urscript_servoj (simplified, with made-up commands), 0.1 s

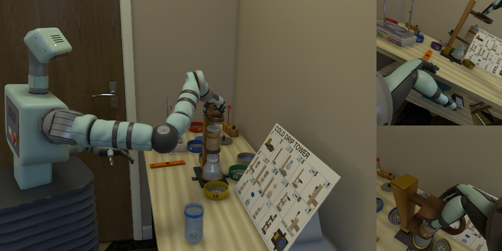R joints 71 58 -32 88 87 -94 97, 644 -250 1105, 17 40 -90, 92 -40 -1, 38, tips 13 5 105, 13 73 105, 5 38 53. L joints -5 16 -36 132 26 -53 88, 334 -22 876, 8 -92 -39, -99 -13 11, 81, tips 13 10 103, 18 -89 104, 3 -90 105. Torso joints 237. Base. Camera -231 -1347 1570, 53 77 -35, 83 -56 0
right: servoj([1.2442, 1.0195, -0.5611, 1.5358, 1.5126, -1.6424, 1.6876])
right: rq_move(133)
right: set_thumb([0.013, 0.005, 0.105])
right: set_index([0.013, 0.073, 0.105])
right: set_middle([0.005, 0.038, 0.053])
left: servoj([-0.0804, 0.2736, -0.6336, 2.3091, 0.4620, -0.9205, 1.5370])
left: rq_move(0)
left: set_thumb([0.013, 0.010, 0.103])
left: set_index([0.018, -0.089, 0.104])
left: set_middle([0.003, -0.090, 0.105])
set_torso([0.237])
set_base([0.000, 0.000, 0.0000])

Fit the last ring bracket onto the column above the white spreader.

right: servoj([1.2565, 1.0066, -0.5681, 1.5263, 1.5068, -1.6458, 1.6939])
right: rq_move(181)
right: set_thumb([0.014, 0.023, 0.103])
right: set_index([0.013, 0.056, 0.104])
